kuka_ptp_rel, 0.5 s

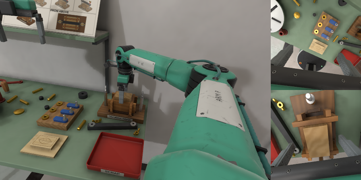R joints 86 40 -90 71 -92 87 -43, 719 -319 120, -1 0 -100, 96 -27 -1, 110. L joints 115 13 -100 64 114 -97 51, 684 47 374, 0 0 -100, 0 -100 0, 110. Torso joints 592. Camera 119 -240 503, 84 -19 -50, -17 -98 10

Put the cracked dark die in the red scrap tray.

R: PTP_REL {A1 -5.01, A2 -1.15, A3 -0.97, A4 -2.53, A5 -2.17, A6 -5.56, A7 0.24}
L: PTP_REL {A1 0.01, A2 0.04, A3 0.00, A4 0.07, A5 0.00, A6 0.02, A7 0.03}
